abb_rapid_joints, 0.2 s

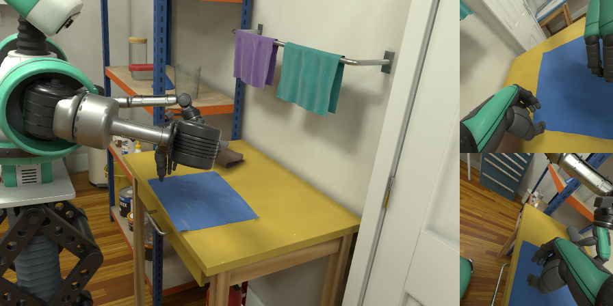R joints 81 29 -102 111 62 -40 20, 365 82 926, 0 2 -100, 32 95 2, 26, tips 15 26 124, 21 67 126, 4 68 125, -12 68 122, -28 70 109. L joints 48 38 -47 80 79 -65 -41, 549 149 926, 1 -2 -100, -44 90 -3, 26, tips 15 -26 125, 21 -67 125, 4 -68 125, -13 -68 121, -28 -70 109. Torso joints 337. Base. Camera -59 -1067 1515, 47 80 -38, 87 -48 7
T_ROB_R: MoveAbsJ [80.9,29.3,-102.3,110.5,62.1,-40.2,19.6], vmax, fine, tool0;
T_ROB_R: g_MoveTo 26.2;
T_ROB_R: Set_thumb [15.1,26.3,124.2];
T_ROB_R: Set_index [21.0,67.2,125.9];
T_ROB_R: Set_middle [3.9,67.9,125.0];
T_ROB_R: Set_ring [-12.3,67.9,121.6];
T_ROB_R: Set_little [-27.6,69.9,109.4];
T_ROB_L: MoveAbsJ [48.4,37.9,-46.5,80.2,79.2,-64.7,-41.1], vmax, fine, tool0;
T_ROB_L: g_MoveTo 26.2;
T_ROB_L: Set_thumb [14.8,-26.3,124.6];
T_ROB_L: Set_index [20.8,-67.2,125.4];
T_ROB_L: Set_middle [3.8,-67.7,125.3];
T_ROB_L: Set_ring [-12.6,-67.7,121.5];
T_ROB_L: Set_little [-28.0,-70.5,109.2];
Set_torso [337.4];
Set_base [0.0,0.0,0.0];

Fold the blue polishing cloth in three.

T_ROB_R: MoveAbsJ [80.4,19.8,-102.5,101.5,68.0,-39.5,11.9], vmax, fine, tool0;
T_ROB_R: Set_thumb [15.2,26.8,124.1];
T_ROB_R: Set_index [21.1,67.1,125.9];
T_ROB_R: Set_middle [4.1,68.5,125.0];
T_ROB_R: Set_ring [-12.3,67.8,121.6];
T_ROB_R: Set_little [-27.5,69.4,109.4];
T_ROB_L: MoveAbsJ [52.3,32.3,-47.5,69.7,80.9,-67.2,-50.3], vmax, fine, tool0;
T_ROB_L: g_MoveTo 26.4;
T_ROB_L: Set_thumb [14.8,-26.0,124.6];
T_ROB_L: Set_index [20.9,-67.5,125.4];
T_ROB_L: Set_middle [3.7,-67.7,125.3];
T_ROB_L: Set_little [-28.0,-70.3,109.2];
Set_base [-0.1,0.2,0.0];
